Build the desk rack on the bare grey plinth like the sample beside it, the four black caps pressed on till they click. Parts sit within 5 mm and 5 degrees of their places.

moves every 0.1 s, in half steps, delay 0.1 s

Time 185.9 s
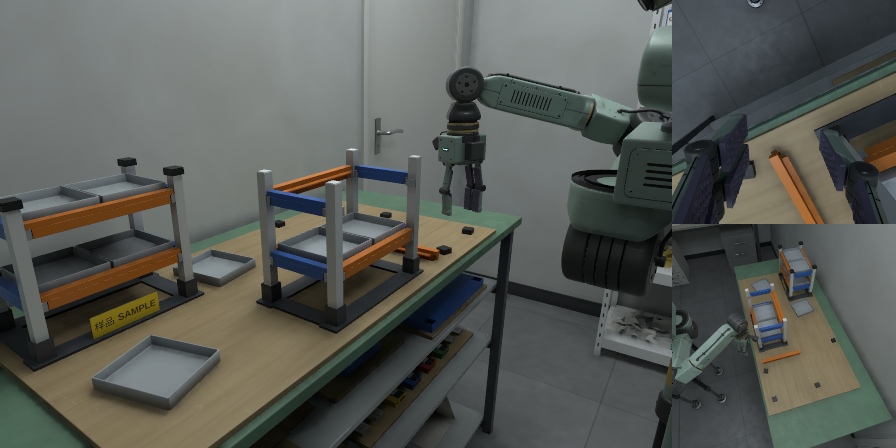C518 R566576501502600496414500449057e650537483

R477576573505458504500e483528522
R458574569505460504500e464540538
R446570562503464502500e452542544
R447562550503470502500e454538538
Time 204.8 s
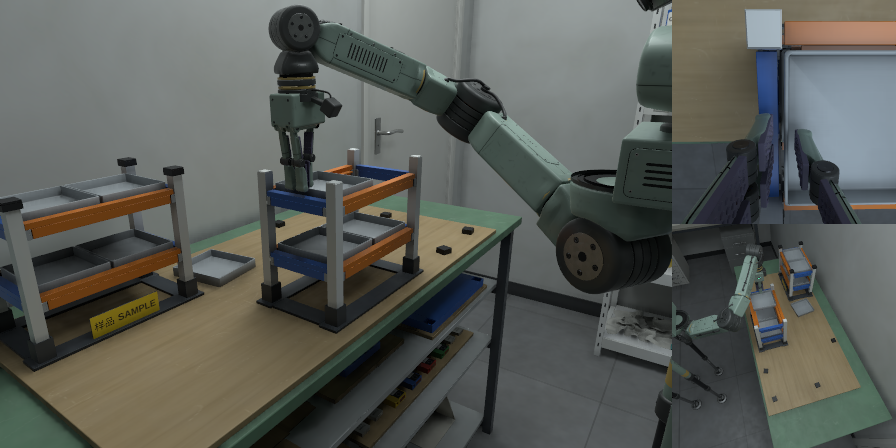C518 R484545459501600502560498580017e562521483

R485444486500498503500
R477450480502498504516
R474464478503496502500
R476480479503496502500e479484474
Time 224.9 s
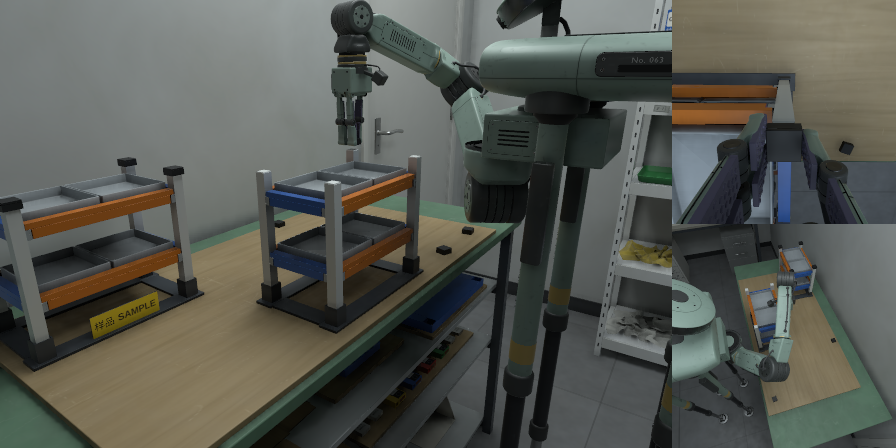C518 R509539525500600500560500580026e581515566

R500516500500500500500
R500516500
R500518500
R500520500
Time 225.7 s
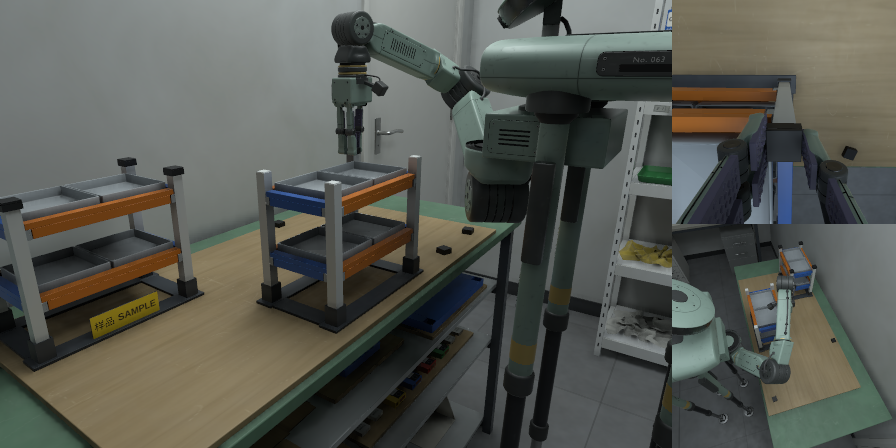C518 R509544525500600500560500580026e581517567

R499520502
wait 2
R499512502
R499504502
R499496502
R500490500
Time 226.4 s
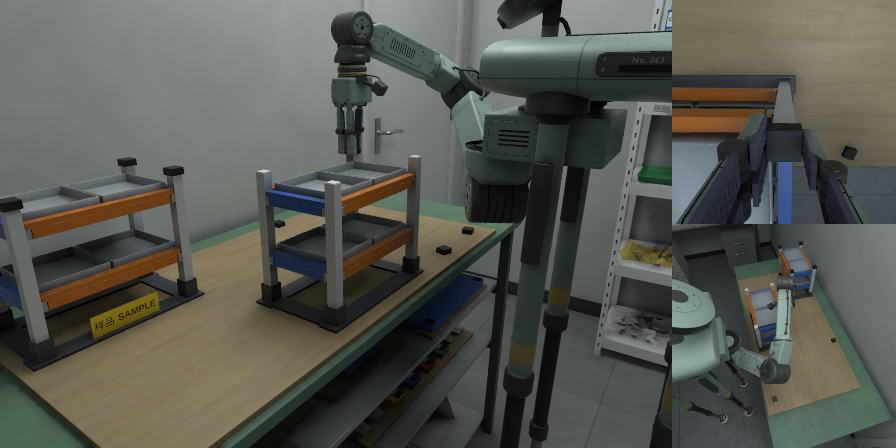C518 R509544525500600500560500580026e581517567

hold
hold
R500496500
hold
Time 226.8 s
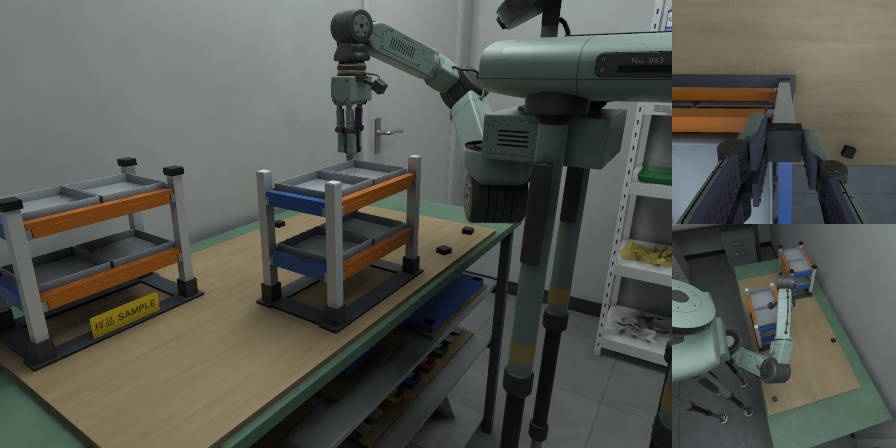C518 R509543525500600500560500580026e581517567

hold
R500502500
R502506501
R502506501
R500502500500500500515
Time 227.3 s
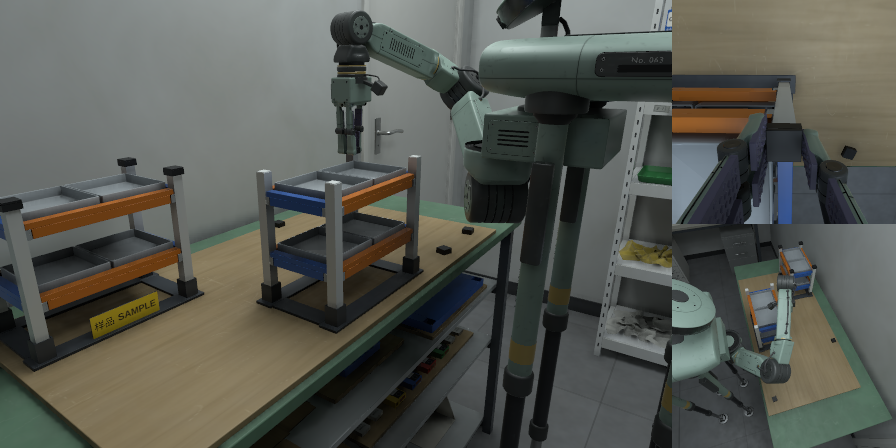C518 R509544525500600500560500580026e581518567

R500500500
hold
hold
hold
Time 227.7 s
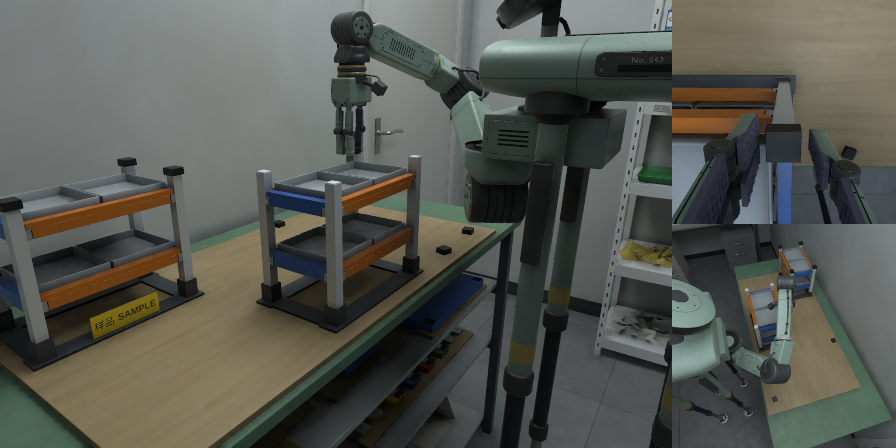C518 R509544525500600500560500580042e581517567

hold
R500496500
R500480500
R497462500e498478486
R482462511505500504500
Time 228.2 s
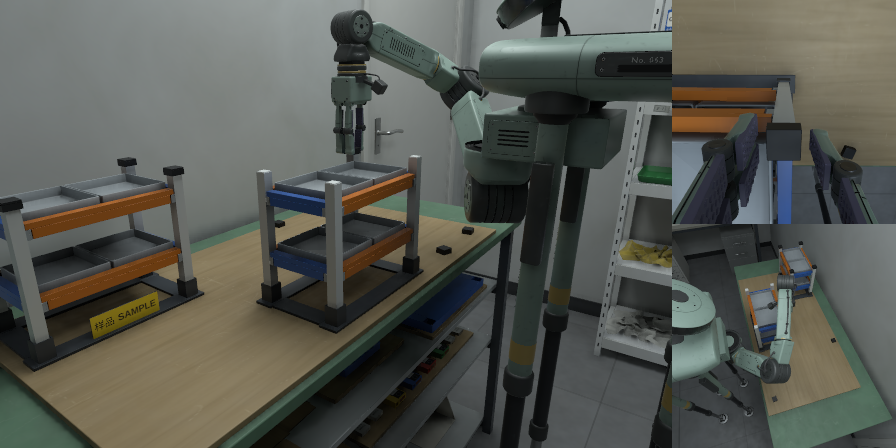C518 R509542525500600500560500580042e581517567

R459474524507500508516
R432490544510500513500
R416504559511500516500
R411522568511500516500e468512506
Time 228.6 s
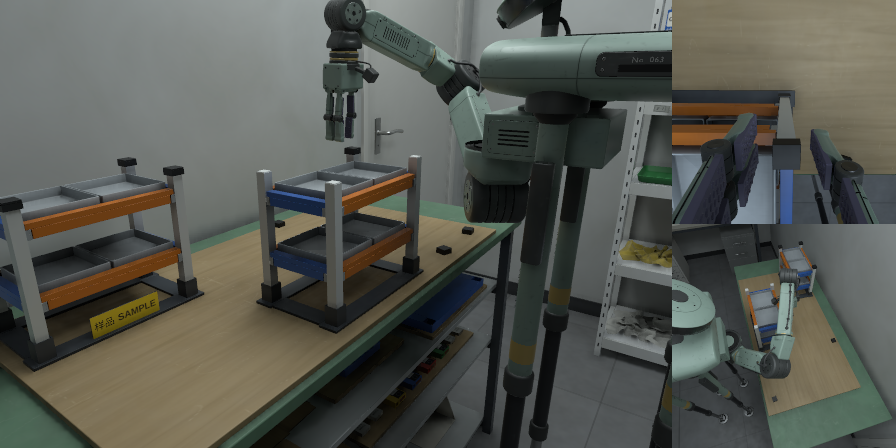C518 R501536530495600504560500580045e577514565

R416540569509500512500e473520510
R426560569507500508500e474530515
R434574568e474540521
R443584570500500503500e478546523
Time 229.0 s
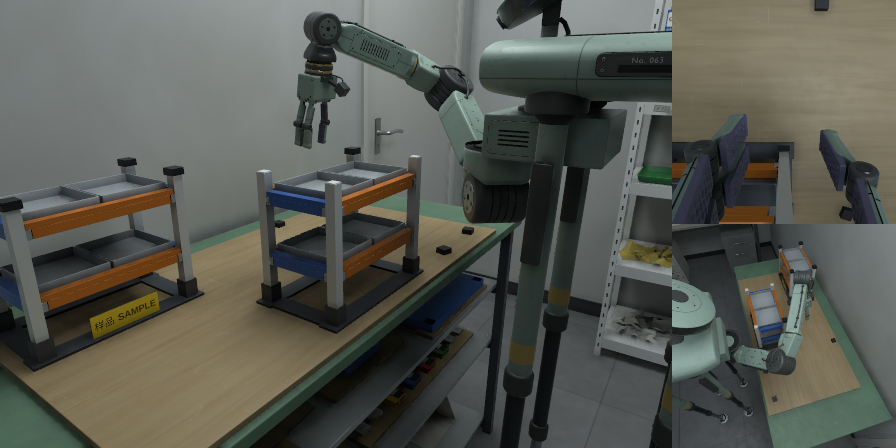C518 R484544544488599510560500580058e570518567

R451586566499500502500e478548523
R455590566498500499500e479550522
R456592569e477552520
R457592570e480550517
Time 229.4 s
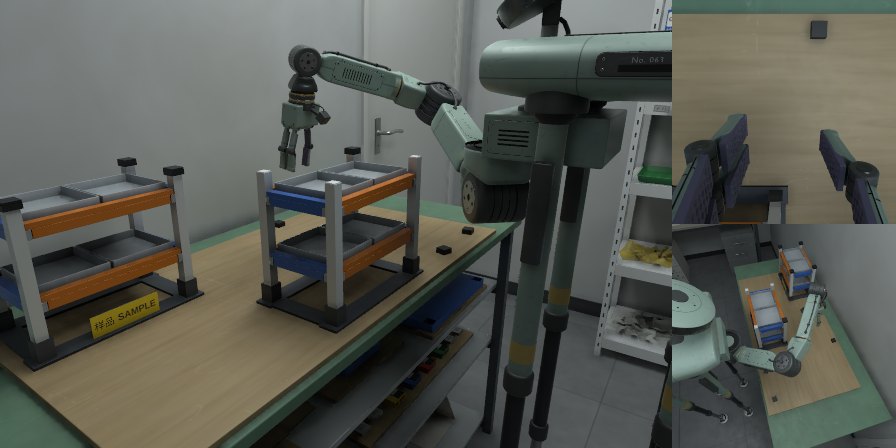C518 R473561558488599509560500580057e565527571

R459590572e481550516
R462586571e478550513
R462586574e477550510
R462584574e474548508
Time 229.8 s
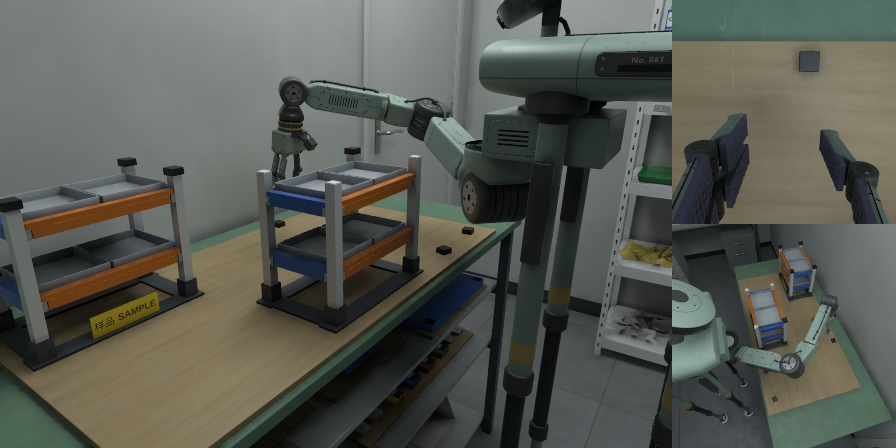C518 R465579572489599509560500580058e560537574

R464578568e476544505
R473560552502500504500
R481546536
R492524517
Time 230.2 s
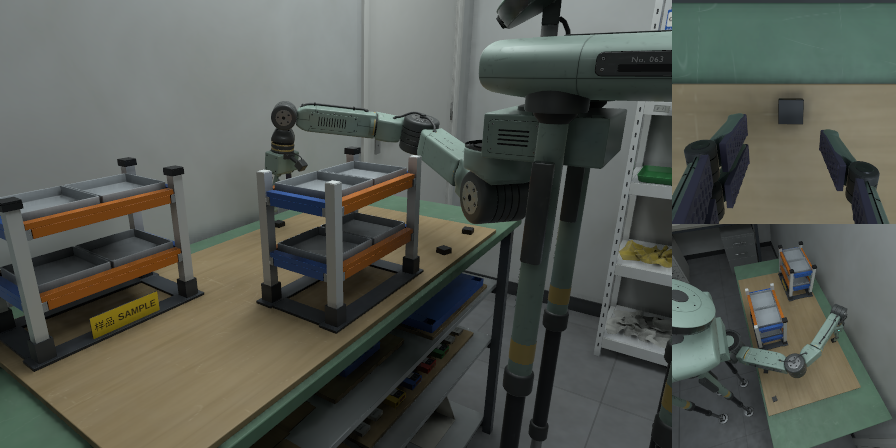C518 R457595587488599509560500580058e554547575

hold
hold
R500500500
R499502502500500500483
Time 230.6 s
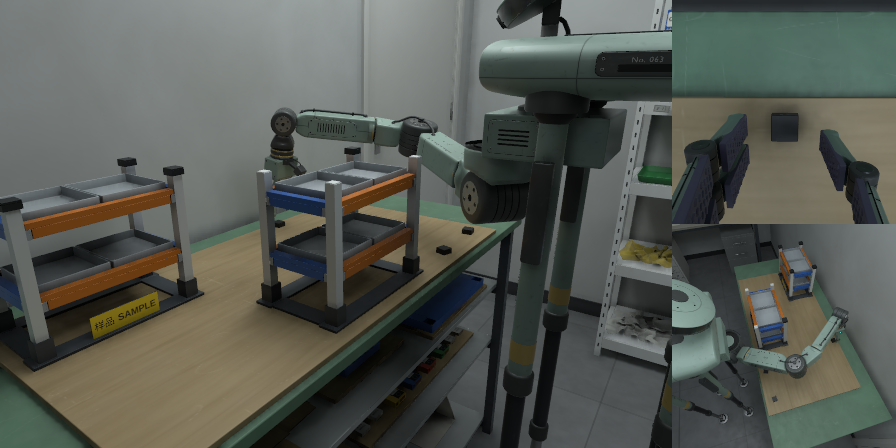C518 R457597588487599509560500580057e554548575

R500516500
R498530499500502500500
R498538499
R500536500
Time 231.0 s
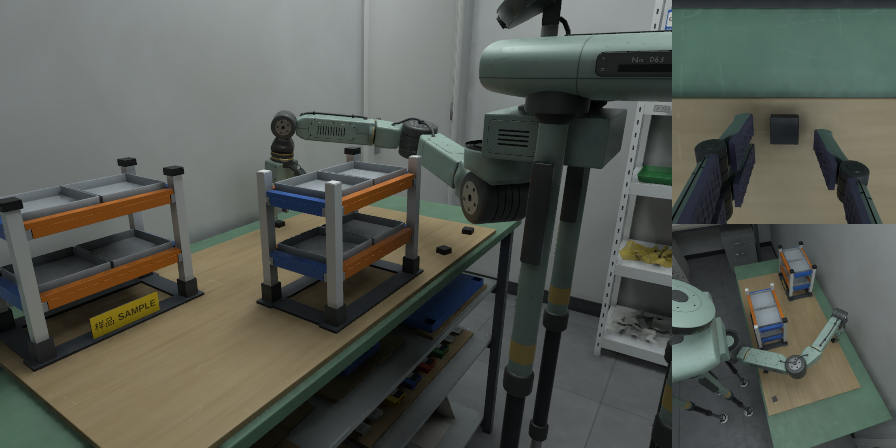C518 R457600588487599509560500580044e554550576

R501530498e503510502
R501524498e502504501
R500512500
hold
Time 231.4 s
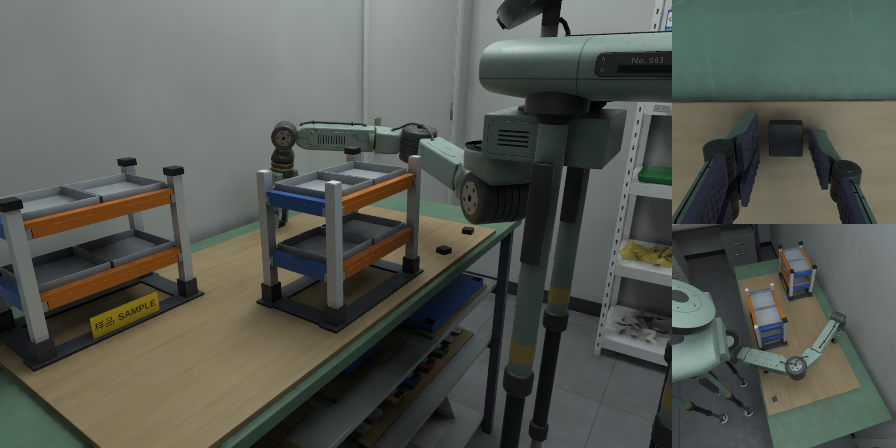C518 R456607587487599510561500579041e554552576

hold
R500500500500500500476
hold
hold
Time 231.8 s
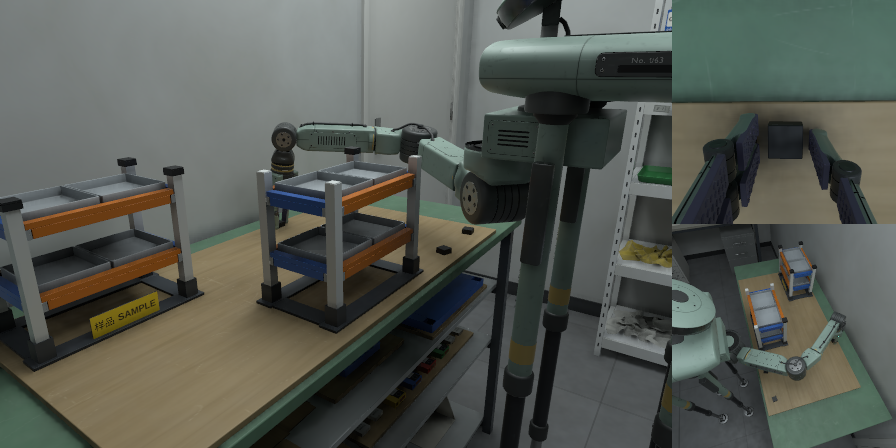C518 R457607588487599510561500579039e554552576

hold
hold
hold
hold
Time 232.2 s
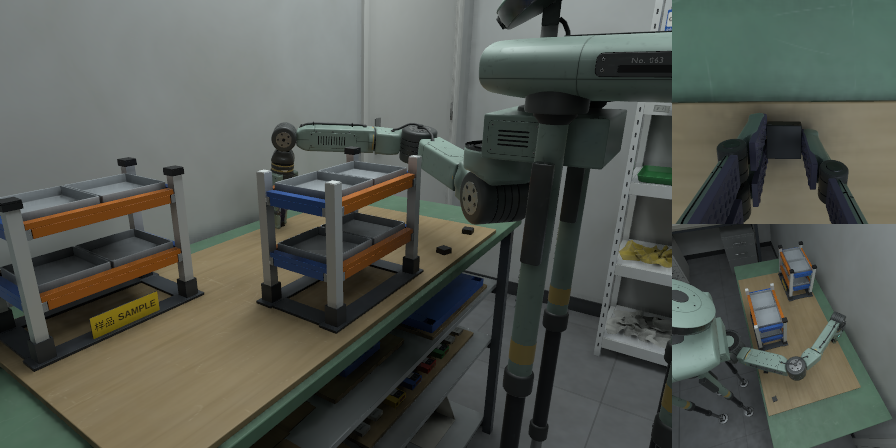C518 R456607588487599509561500579027e554552576

hold
R500478500
R500454497
R498440486
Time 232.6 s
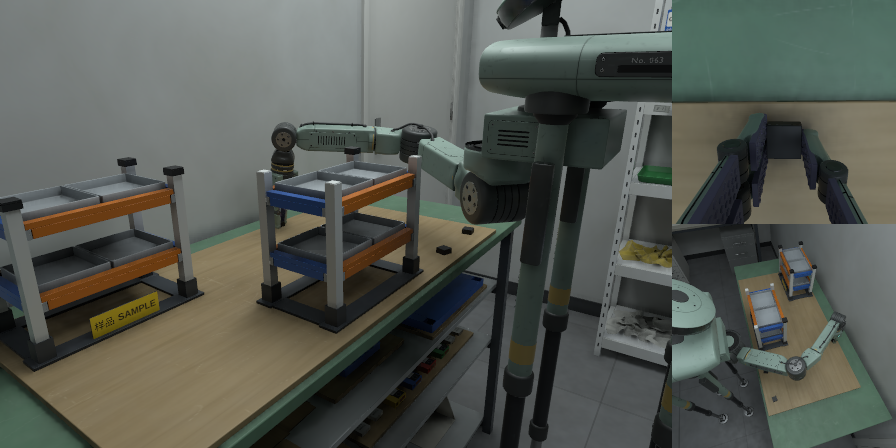C518 R457606588487599509561500579026e554552576

R493440470
R488432446e485458486
R486422429e479450482
R483414422e477450478
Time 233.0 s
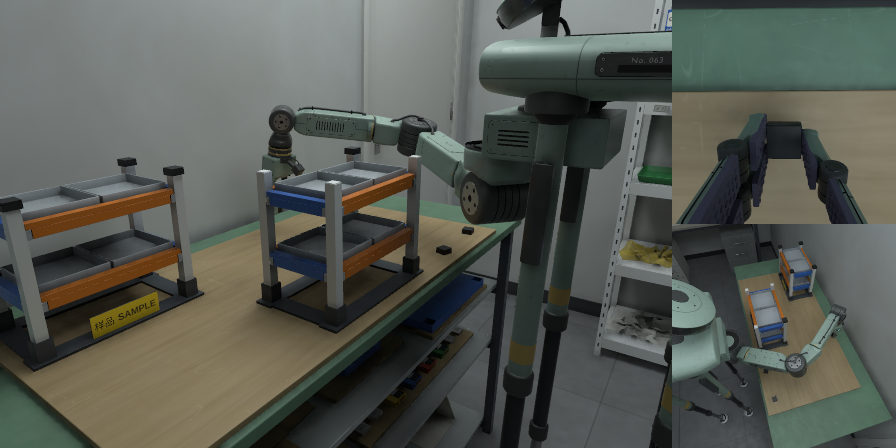C518 R455593582487599509561500579026e553546574

R483412422e472454474
R484410425e472452471
R484406428e471452468
R486404432e469450464
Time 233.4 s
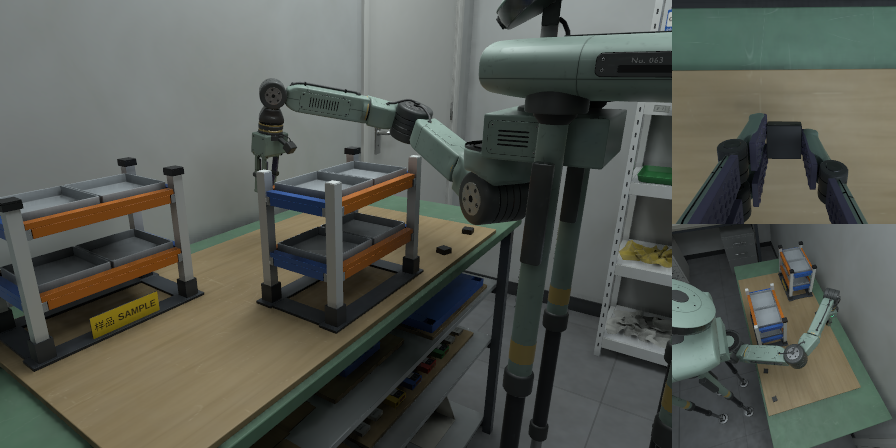C518 R452575566487599510561500579026e547535569

R485406434e467452460
R483408432500498500500e468452456
R483406430
R482416431502500501500
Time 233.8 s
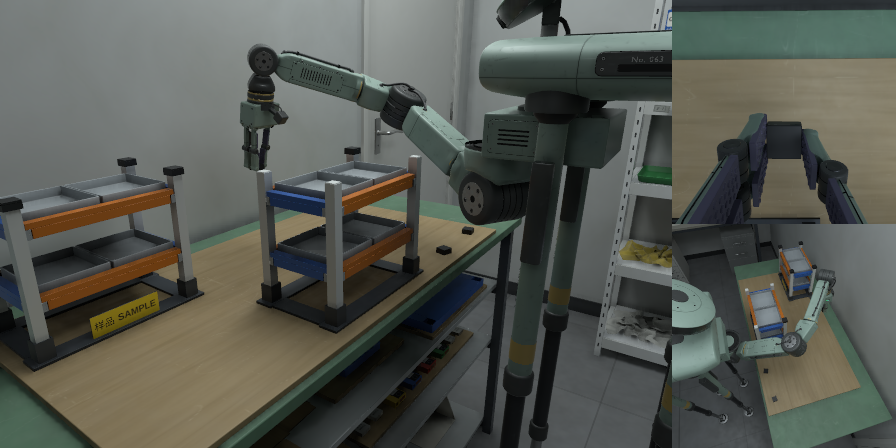C518 R449555552487599509560500580026e541525561

R482426434
R485446444
R488464456
R494484478
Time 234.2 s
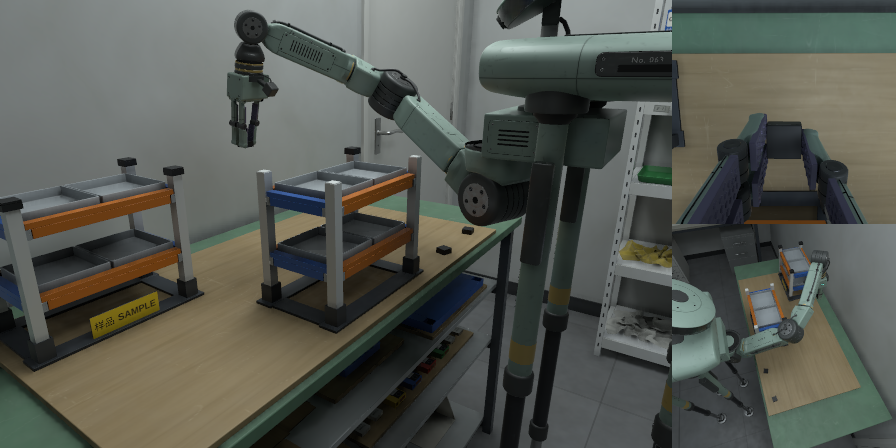C518 R446539538487599510560500580026e533518551

hold
hold
hold
B499501500
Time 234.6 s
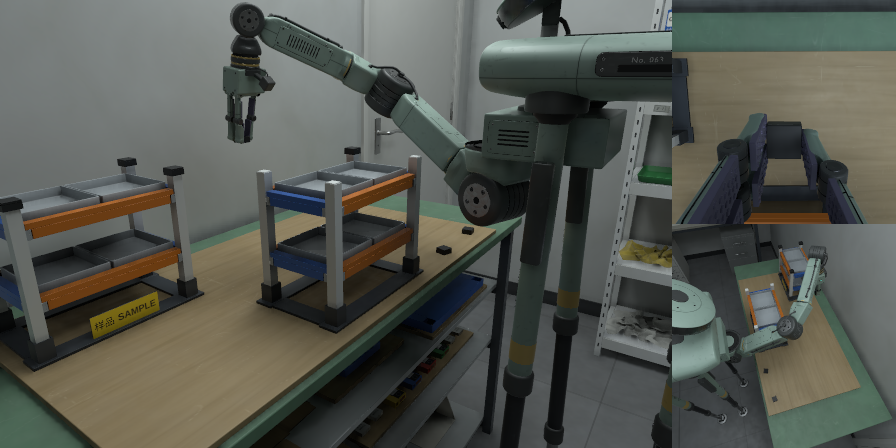C518 R445537535487599510561500580026e532517549

B492502500
B480505500
B466509500
B453513500
